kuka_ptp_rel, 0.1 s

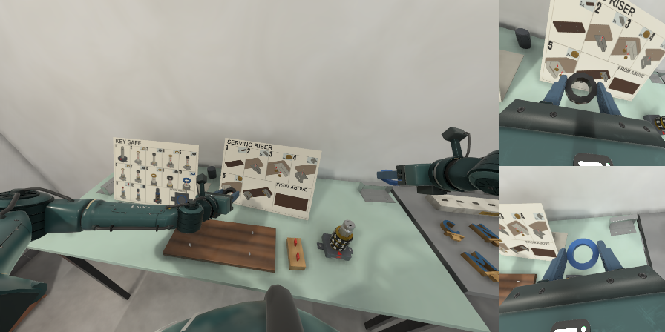R joints 85 79 -86 117 60 -49 -141, 534 -338 1098, 75 11 -65, 17 -99 3, 57. L joints 64 52 -99 117 -8 -52 -78, 526 152 951, 86 -23 -45, -18 -97 16, 54. Torso joints 461. Base. Camera 115 13 1403, 79 12 -60, 15 -99 0

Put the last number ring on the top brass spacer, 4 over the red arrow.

R: PTP_REL {A1 0.10, A2 0.00, A3 0.06, A4 -0.03, A5 0.18, A6 -0.11, A7 -0.12}
R: GRIP(47.0)
L: PTP_REL {A1 0.02, A2 -2.28, A3 0.67, A4 -1.87, A5 -3.06, A6 2.86, A7 1.39}
L: GRIP(44.4)
SET_torso({t1 -1.0})
